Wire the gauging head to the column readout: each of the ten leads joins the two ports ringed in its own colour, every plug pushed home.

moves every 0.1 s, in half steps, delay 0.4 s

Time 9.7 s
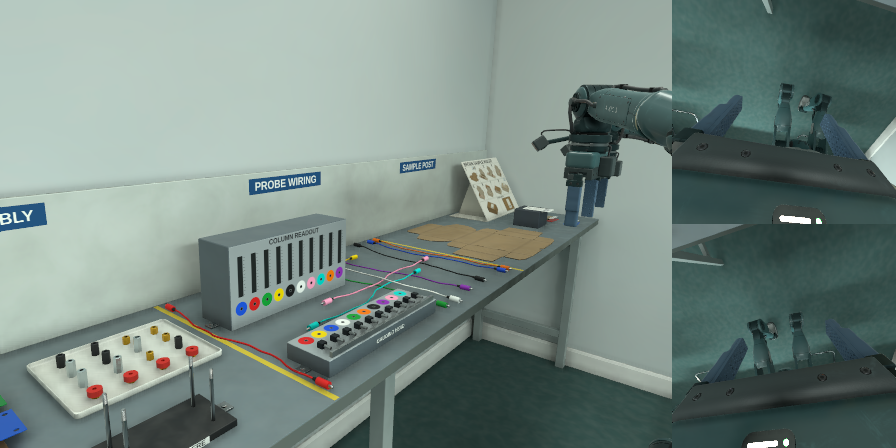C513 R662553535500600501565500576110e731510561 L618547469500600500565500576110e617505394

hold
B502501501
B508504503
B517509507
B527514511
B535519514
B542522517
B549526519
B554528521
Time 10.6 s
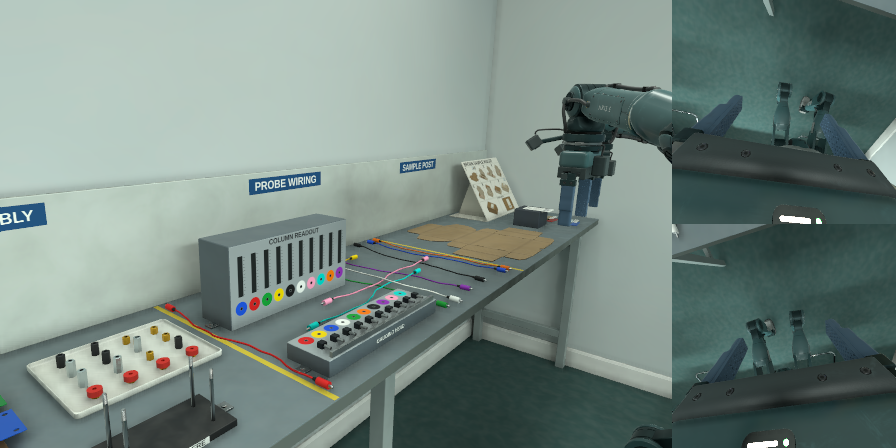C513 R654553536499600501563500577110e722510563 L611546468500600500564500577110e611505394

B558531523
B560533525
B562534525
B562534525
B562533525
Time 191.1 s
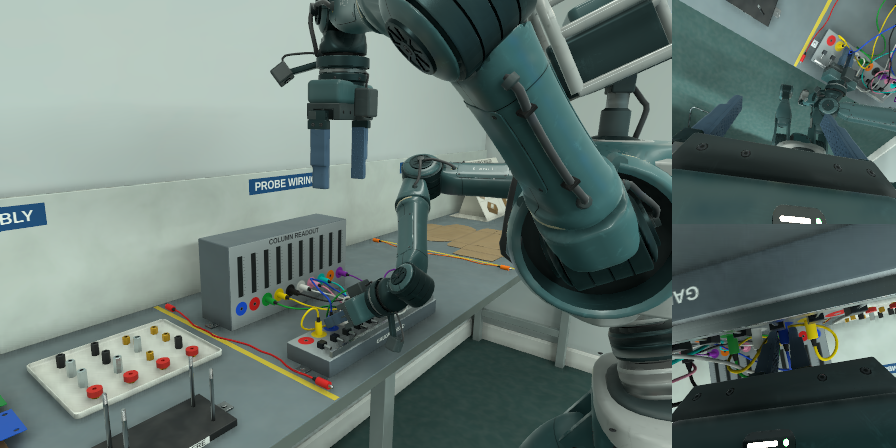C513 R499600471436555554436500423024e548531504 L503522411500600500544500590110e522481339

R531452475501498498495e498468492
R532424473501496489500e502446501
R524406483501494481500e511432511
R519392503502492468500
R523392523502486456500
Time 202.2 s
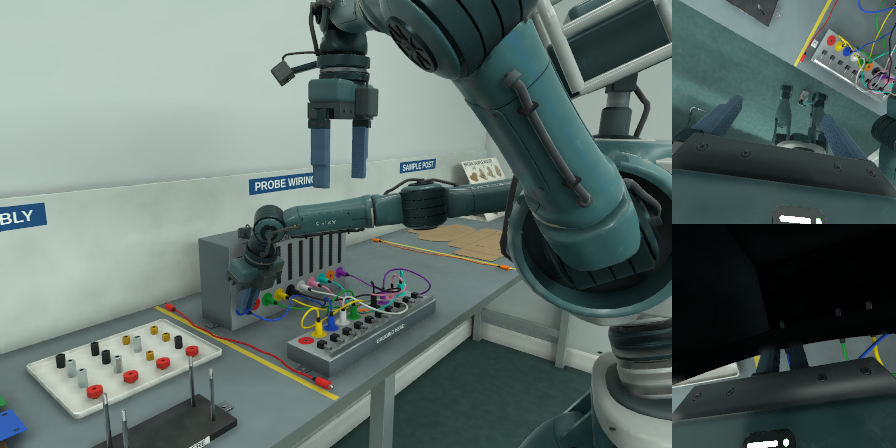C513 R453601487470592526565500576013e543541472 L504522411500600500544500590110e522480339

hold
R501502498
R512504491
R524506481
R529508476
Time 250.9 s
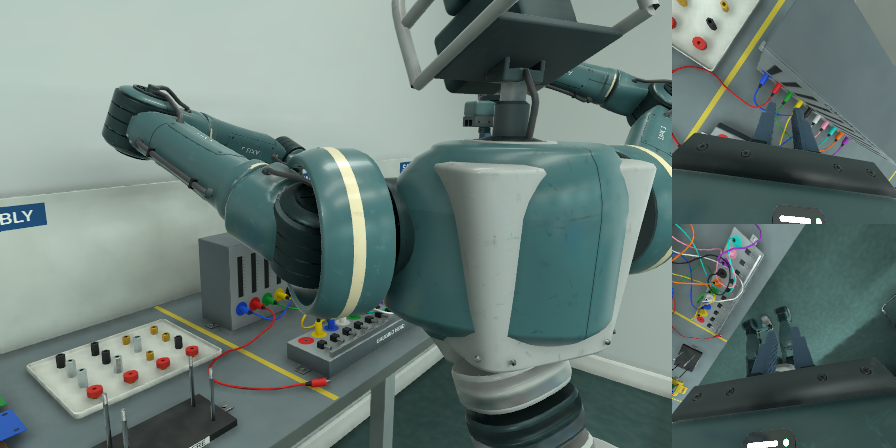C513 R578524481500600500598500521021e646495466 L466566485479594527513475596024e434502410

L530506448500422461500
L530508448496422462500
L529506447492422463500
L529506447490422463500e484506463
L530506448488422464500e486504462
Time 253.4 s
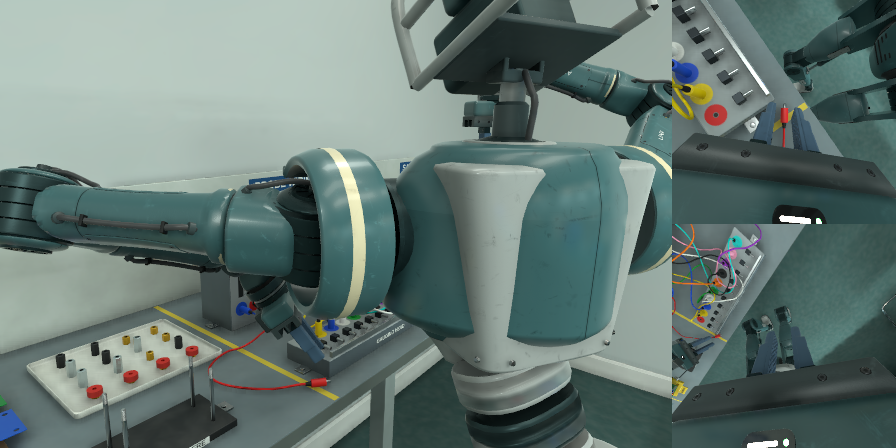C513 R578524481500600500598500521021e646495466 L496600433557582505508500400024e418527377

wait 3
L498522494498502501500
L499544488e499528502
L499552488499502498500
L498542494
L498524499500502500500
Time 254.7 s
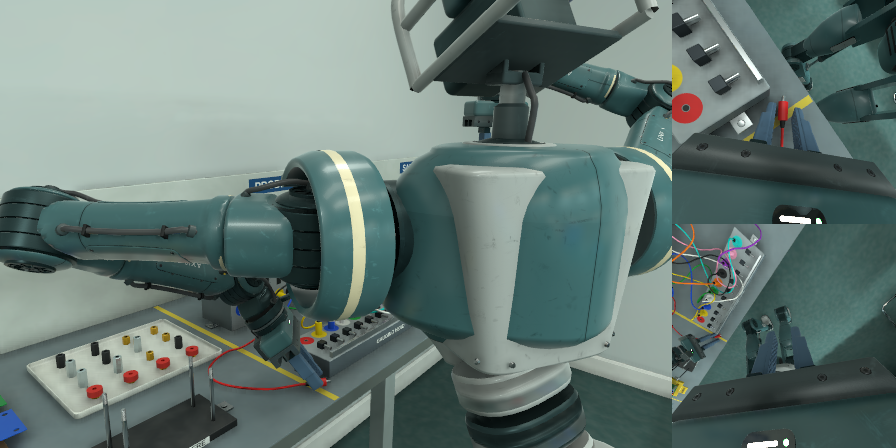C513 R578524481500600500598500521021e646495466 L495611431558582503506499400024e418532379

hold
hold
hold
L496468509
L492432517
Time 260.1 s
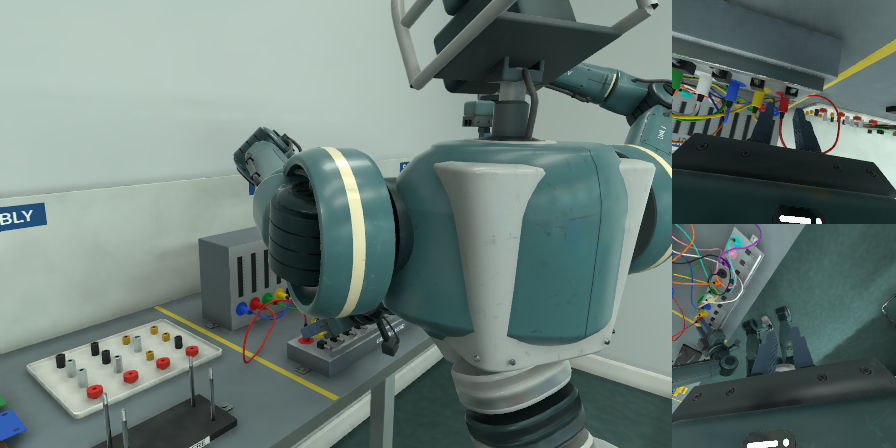C513 R578524481500600500598500521021e646495466 L493594452437557552437501422027e473514444

L505378496e493372405
L503398497e490404411
L503426497e488442435
L502460499
hold
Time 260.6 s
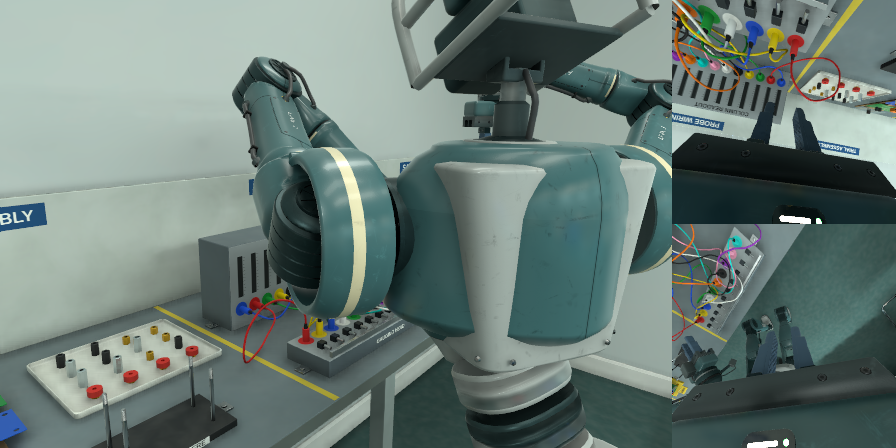C513 R578524481500600500598500521021e646495466 L496565449437557553437501423027e474481427

hold
hold
hold
hold
hold
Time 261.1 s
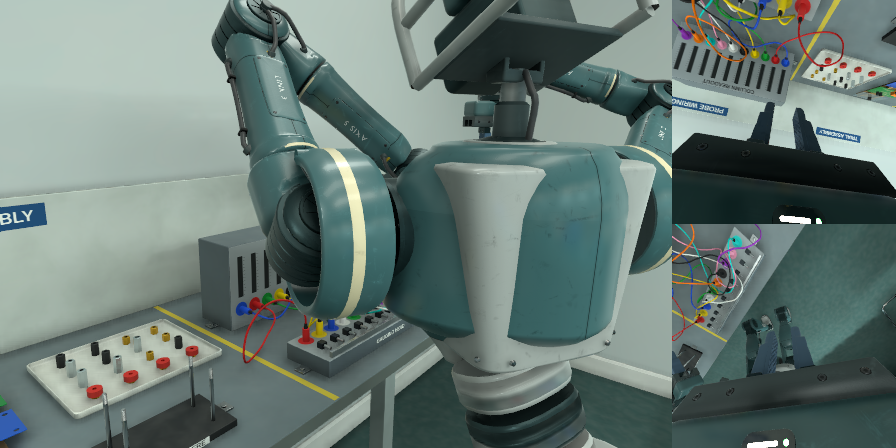C513 R578524481500600500598500521021e646495466 L496551449437557552437501423027e472473418

hold
hold
hold
hold
hold
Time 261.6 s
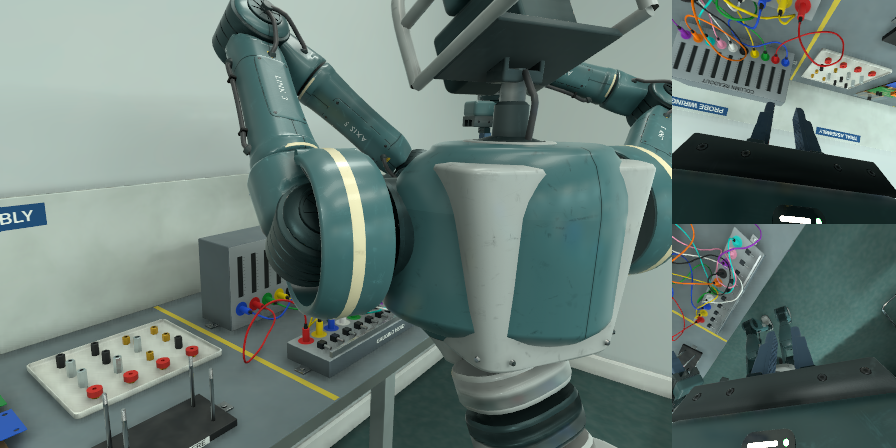C513 R578524481500600500598500521021e646495466 L496552449436557552437501422027e472474418

hold
hold
hold
hold
hold
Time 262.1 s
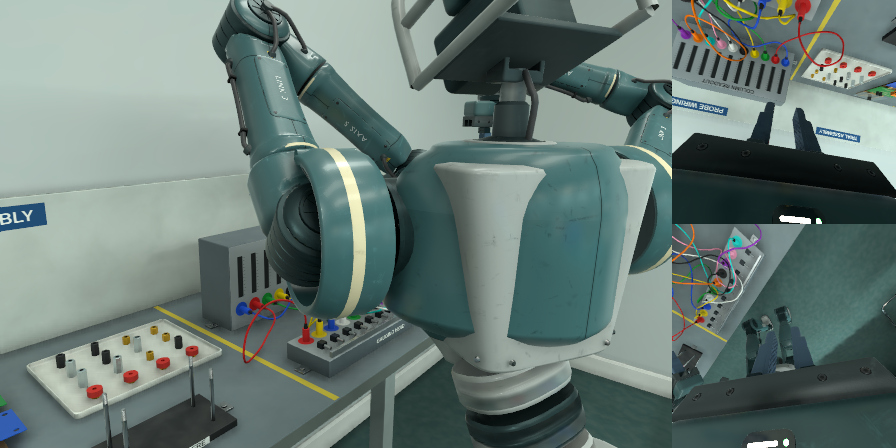C513 R578524481500600500598500521021e646495466 L496552449436557552437501422027e472474418

done
